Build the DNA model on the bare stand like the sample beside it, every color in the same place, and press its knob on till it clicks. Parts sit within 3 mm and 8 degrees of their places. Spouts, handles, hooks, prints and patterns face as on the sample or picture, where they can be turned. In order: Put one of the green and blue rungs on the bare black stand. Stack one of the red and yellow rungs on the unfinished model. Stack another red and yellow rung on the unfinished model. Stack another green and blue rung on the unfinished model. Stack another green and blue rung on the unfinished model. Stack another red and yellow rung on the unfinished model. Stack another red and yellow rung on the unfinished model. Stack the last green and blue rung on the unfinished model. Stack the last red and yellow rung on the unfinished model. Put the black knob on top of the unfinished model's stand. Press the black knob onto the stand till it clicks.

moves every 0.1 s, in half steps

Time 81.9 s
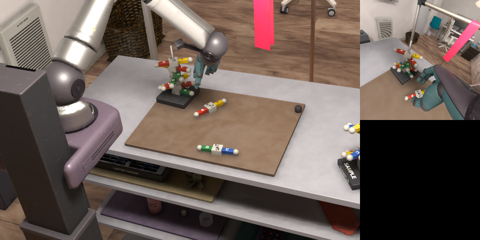C538 R487760625470595504512500599041t515518624i524574625m506575625r490540566l479539559e446645598

R526552367500518500500
R526552367500518500500
R528552369500518500500
R528554369499516502500
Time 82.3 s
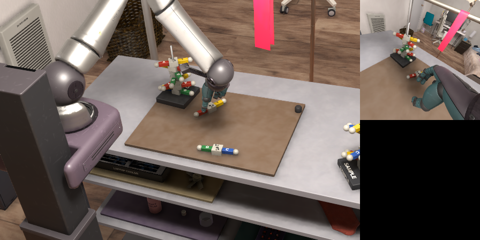C538 R491769604470595507522500598041t515518624i524574625m506575625r490540566l479539559e457650592

R529554372499516502500
R525558381500514500500
R521562399500512500500
R515554426500508500500e546552474
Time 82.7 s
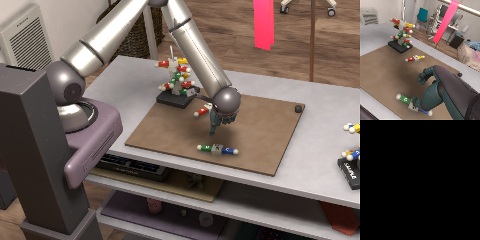C538 R496778585470595510530500595041t515518624i524574625m506575625r490540566l479539559e469659585

R507534458
hold
hold
hold
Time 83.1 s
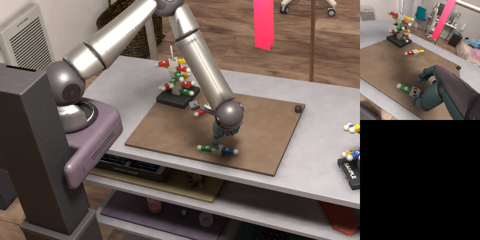C538 R497783579470595510532500595041t515518624i524574625m506575625r490540566l479539559e472663583

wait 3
R497498501
hold
hold
R498520499
R496540499
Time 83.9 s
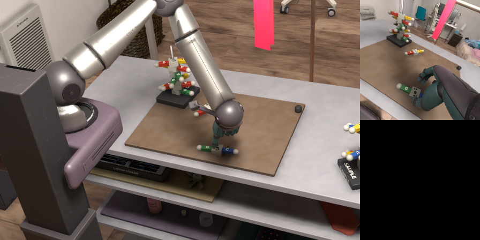C538 R497784580470595510532500595041t515518624i524574625m506575625r490540566l479539559e472664583

R496550499
R498546499t500505500i500495500m500495500
R498532499
R498522499t500505500m500495500
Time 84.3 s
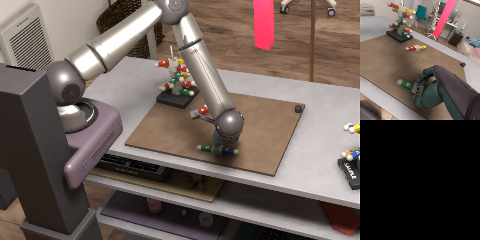C538 R497791580470595510532500595033t515522624i524570625m506571625r490540566l479539559e475670583

Rt500504500i500495500m500495500
R498506499t500504500m500495500
Rt500504500i500495500m500495500
Rt500503499i500499499m500499499
Rt501510498i499497499m500496498r500500498l500501498
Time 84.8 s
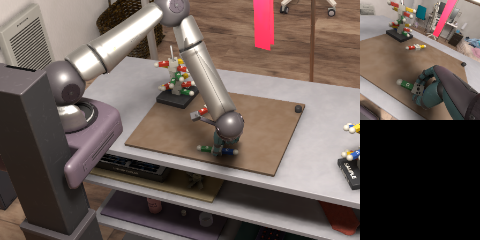C538 R497792580471595510532500595028t515524625i524567625m506567626r490540566l479539559e475671583

Rt501517496i499494498m500494497r500500497l500500497
R497486501t501517495i499492498m500492497l501500497
R496464505t501517495i499491498r500500497l501500497
R492438522500496500500t501516496m499491497r500500497
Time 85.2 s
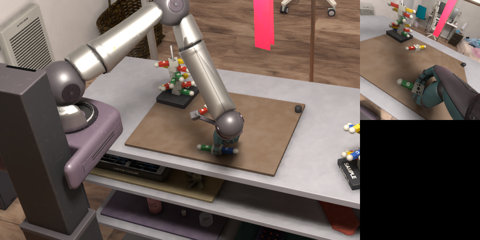C538 R497791580470595510532500595026t515526624i524567625m507567625r490540563l479539556e474670583

R484416548500486500500l500500498
R475410578500476500500r500500497l500500498
R468414603500466500500
R462422618500462500500r500501497l500501498
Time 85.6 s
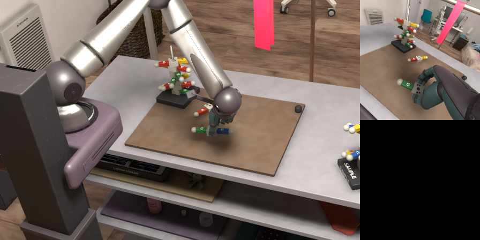C538 R493778590470595507521500598026t515525624i523567625m506567625r491540559l479539554e466658588

R460424624500458500500
R458424623500456500500
R457420621500454500500t501517495r499501499l500501499
R457416616500454500500
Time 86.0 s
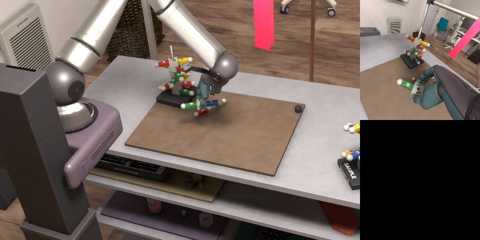C538 R487765610469595499497500600026t515525624i523567625m506567625r490541557l479540552e453650595

R457414614500454500500
R456410612500454500500m500492498r500501499l500501499
R456408612500454500500
R454408611502454501500
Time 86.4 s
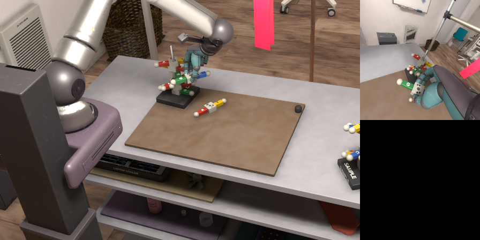C538 R480751629471595491471501596026t515526624i523567625m506567626r490542556l478542551e442644599

R454410611502454501500
R452416612500456500500
R450424616500458500500
R450446611500462500500
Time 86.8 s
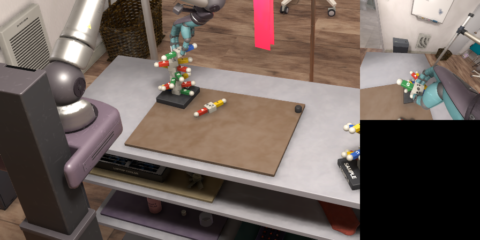C538 R473737648474595484448500585026t515526624i523567625m506567626r490542556l478542551e435644602

R452482600499468502500
R463506571499476502500
R476514540
R490506515502494501500
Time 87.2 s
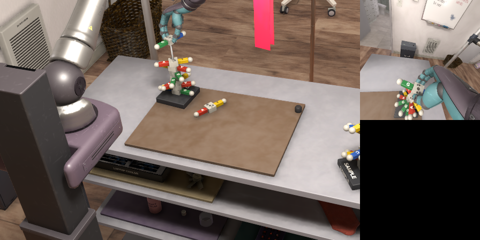C538 R466736661477595479435501576026t515526624i523567625m506567626r490542556l478542551e434650607

hold
hold
hold
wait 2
R503500497
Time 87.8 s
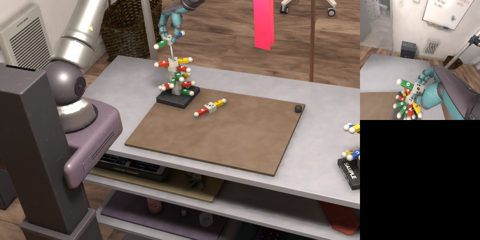C538 R466736662477595480434500576026t515526624i523567625m506567626r490542556l478542551e434650607

hold
hold
R501498496
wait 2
R500506496502500501500
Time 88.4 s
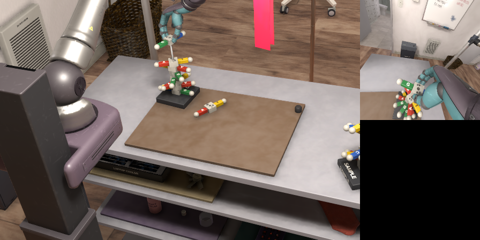C538 R466736662477595480434500576026t515526624i523567625m506567626r490542556l478542551e435651607

R500514496504500501500
R500520496
R501522496
R501528498
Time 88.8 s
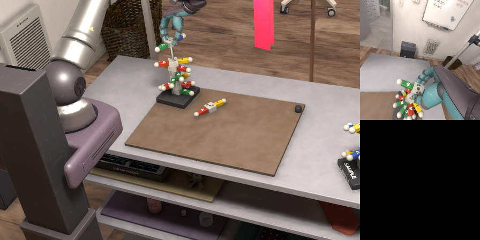C538 R466739662476595481434499576026t515526624i523567625m506567626r490542556l478542551e435652607

R501536498
R499554497
R499568497
R499562497
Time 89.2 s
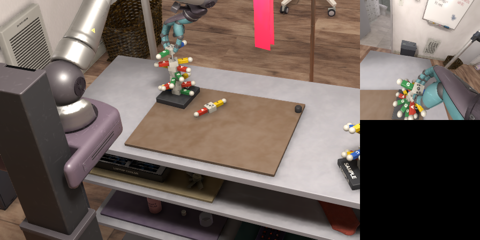C538 R466747662476595481434499576026t515526624i523567625m506567626r490542556l478542551e437656609

R499544497
R501522498
R499512497t500512497i500494498m500493497
R501506498t500504499i500498499m500498499
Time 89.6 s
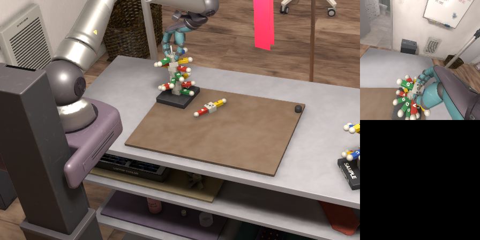C538 R466753662476595481434498576026t515526624i524567625m506567626r490542556l478542551e438659610

Rt500499500i500501500m500501500
Rt500497500i500504500m500503500
Rt500495500i500505500m500505500
Rt500494500i500506500m500508500r500500503l500498504
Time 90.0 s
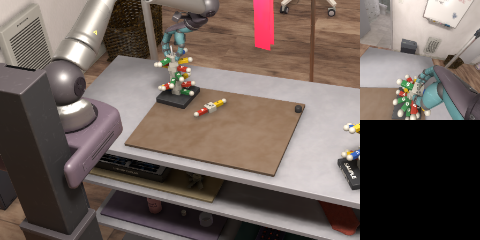C538 R466753662476595481434499576033t515522624i524570625m507570625r490542556l478542551e438660610

Rt500496500m500505500r500499504l500499503
Rt500499500r500498507l501498506
hold
Rr500500504l500500503
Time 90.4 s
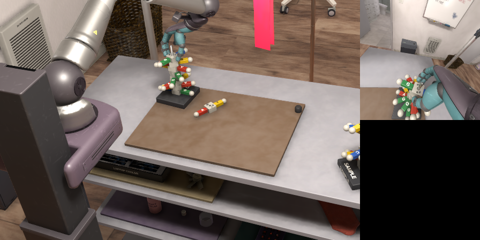C538 R466753662476595481434499576041t515519624i524574625m507575626r490540563l479539556e438660610

Rr500500502l500500502
R499498497r500500502l500500502
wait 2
R499472497r500500501
R501444496500502500500
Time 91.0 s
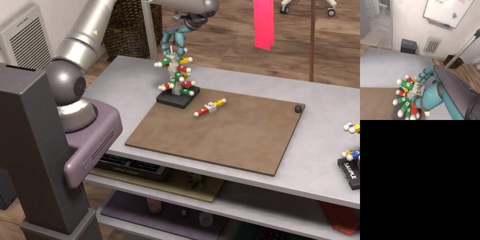C538 R466753662476595481435499576040t515519624i524574625m507575626r490540565l478539559e437659610

R510408491500504500500
R522396481500506500500
R550422463500506500500
R575468447500506500500
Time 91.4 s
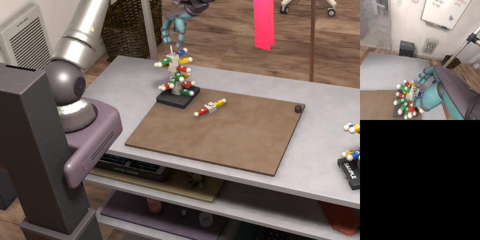C538 R469738659476595482436499577040t515519624i524574625m507575626r490540566l478539559e436651607

R590524437498508499500
R589562433498508499500
R580586434498508499500
R573598437500508500500
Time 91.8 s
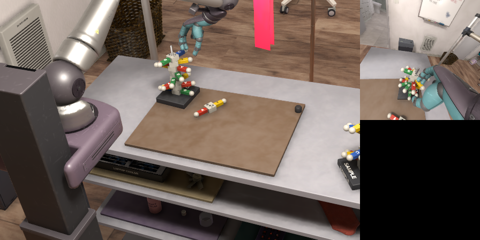C538 R484745649475595482440499580040t515519624i524574625m507575626r490540566l478539559e446656605

R560608441500508500500
R550616446500508500500
R535622453500508500500
R521626461500508500500
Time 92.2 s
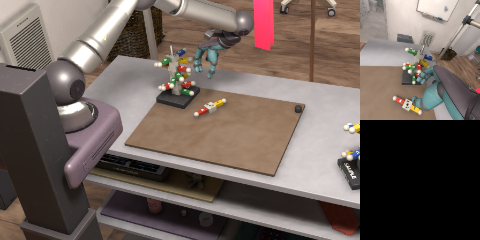C538 R493763641474595483444499583040t515519624i524574625m507575626r490540566l478539559e455668603

R509620469
R504604478499506497500
R500570487
hold
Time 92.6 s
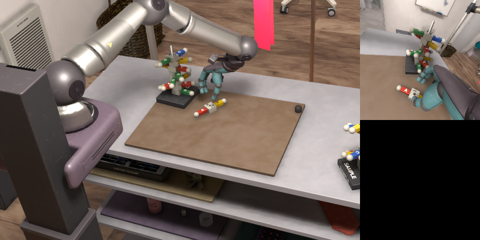C538 R494781637474595483446500584040t515519624i524574625m507575626r490540566l478539559e459680603

hold
R499500497
hold
hold
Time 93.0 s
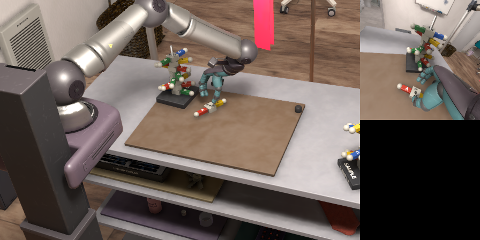C538 R494783637474595483447500585040t515519624i524574625m507575626r490540566l478539559e459681603

R500520500
R500540500
R498552499
R499548497t500504500i500496500m500495499
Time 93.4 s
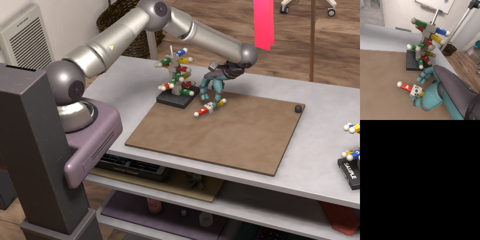C538 R494788637474595483447500585040t515519624i524574625m507575626r490540566l478539559e460685603

R499534497m500495499
R499522497t500504500i500496500m500495500
R498512499t500503500i500496500m500496500
Rt500503500i500496500m500496500
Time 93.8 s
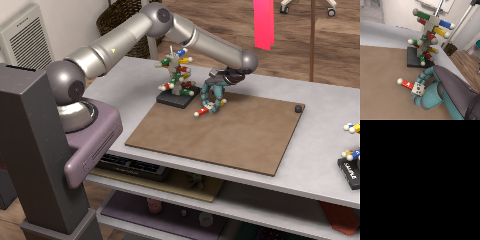C538 R494793637474595483447500585031t515523624i524570625m507569625r490540566l478539559e461689602

Rt500503500i500496500m500495500
Rt500499500i500501500m499500500
Rt500506499i500498499m500498499r500500499
Rt501513497i499496499m500496498r500500497l501500498
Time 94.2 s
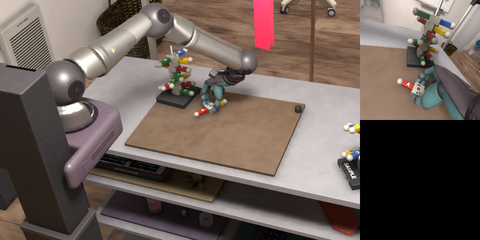C538 R494793637474595483447500585029t515524624i524568625m506568625r490540566l478539559e461689602

R499488497t501517496i499492499m500493498
R499466497i499493498r500500497l501500497
R498436499500494500500t501515496i499491498m499491497r500500497
R495406502500486500500t501516496l500500498e489436502
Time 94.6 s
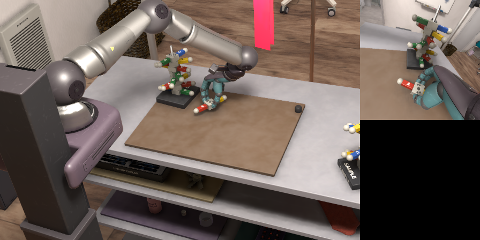C538 R494787637474595483446500584026t515526624i524567625m506567625r490540562l479539556e460686603

R490384505500476500500r500500497l500500498
R484370509500468500500l500500498
R475366514500462500500r500500497l500501498
R464368521499458502500
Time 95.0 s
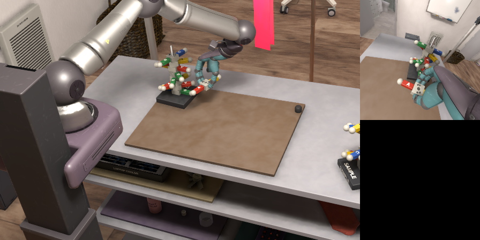C538 R492766638478595479432500573026t515526624i524567625m506567625r490540559l479540554e456673604

R455372530499454502500r500501498l500501498
R444378537499454502500
R436386545500454500500
R427392552500454500500r499501499l500501499
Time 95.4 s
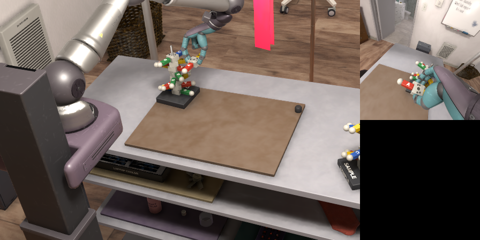C538 R483747645484595474415500553026t515526624i524567625m506567625r490541557l478541552e448664606

R422404560500454500500
R416414569500456500500
R420442570499462502500r500501499
R430480568499468502500
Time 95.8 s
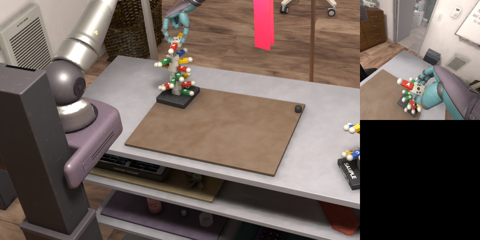C538 R470734656491595471405500531026t515526624i524567625m506567625r490542556l478542551e440661610

R451508552497476501500
R471514532
R489508511500494500500
hold
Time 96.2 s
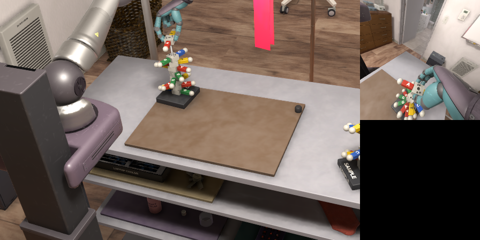C538 R466736661493595469403500523026t515526624i524567625m506567625r490542556l478542551e438666612

hold
hold
R501508498499498502500
R501516498
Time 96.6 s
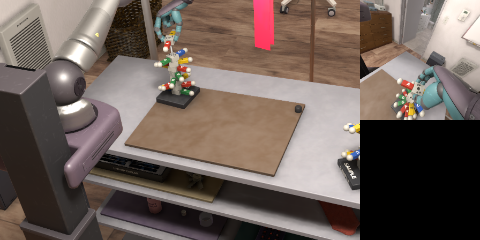C538 R466737661493595469402500522026t515526624i524567625m506567625r490542556l478542551e439667612

R501522498
R501524498499498502500
R501528498
R501534498
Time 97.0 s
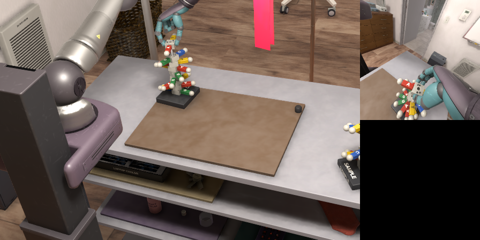C538 R466741662492595469402499521026t515525624i524567625m506567625r490542556l478542551e440670613

R501536498
R499534497
R499528497
R499522497
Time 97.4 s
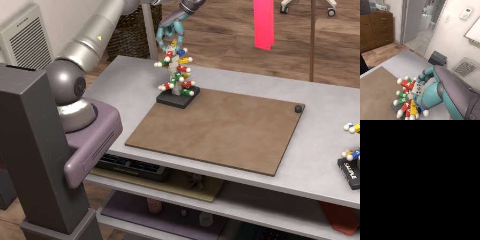C538 R466746662492595469402499521026t515525624i524567625m506567625r490542556l478542551e440674614

R499516497
R499510497t501512497i499494498m500494498
Rt500504499i500498499m500498499
R499502497t500499500i500501500m500501500
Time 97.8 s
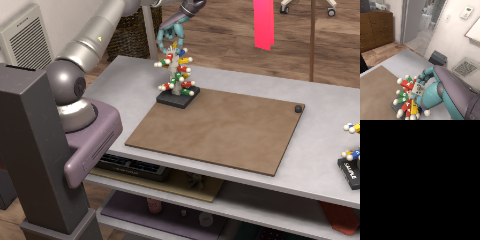C538 R466748662492595469402499521028t515524624i524567625m506567625r490542556l478542551e441675614

Rt500497500i500503500m500503500
Rt500495500i500505500m500505500
R501500496t500495500i500506500m500507500r500500503l501498502
Rm500505500r500499504l500499503
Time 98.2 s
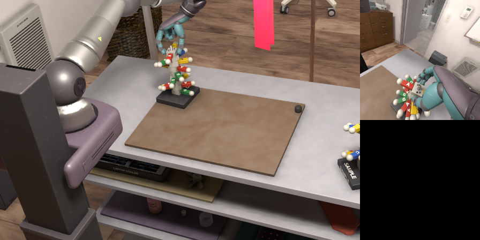C538 R466749662492595469402499521038t515520624i524573625m506573625r490542558l478541552e441675614

Rt500499500r500498507l501498506
hold
R499484497501502498500r500500504l500500503
R501456496503504499500r500500502l500500502
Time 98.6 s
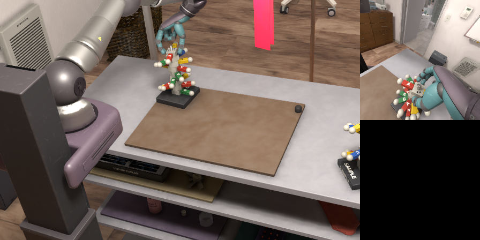C538 R466748662492595469402499522040t515519624i524574625m506574625r490541564l478540557e441675614

R517428494505512498500r500500502l500500502
R542412486510524497500
R573432476512534496500t500502500m500499500e533442463
R600476467515540493500t501508499i500497500m500497499r500500499l501500499
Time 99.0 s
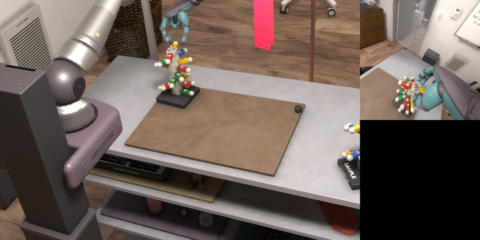C538 R473736660491596475406500534039t515520624i524574625m506574625r490540565l478539559e441665611

R613520461518544492500t500503500i500499500m500499500r500500501l501500500
R617544461518544492500t500508499i500496500m500496500r500500499l500500499
R614550457517544489500t500500501i500499500m500500501r500500501l500500501
R608550457517544489500t500507499i500496500m500497500r500500499l500500499
